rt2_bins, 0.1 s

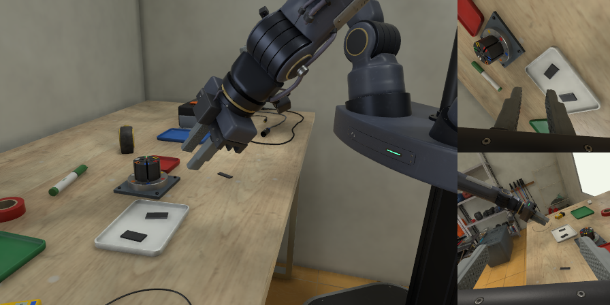R 325 -309 281, 57 82 -7, 77 -56 -30, 110. L 605 76 125, 45 -45 -77, -7 85 -53, 28. Camera 712 614 319, -28 -90 -33, -95 30 1

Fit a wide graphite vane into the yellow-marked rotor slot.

0 128 128 128 128 128 128 0 133 126 124 139 124 120 190
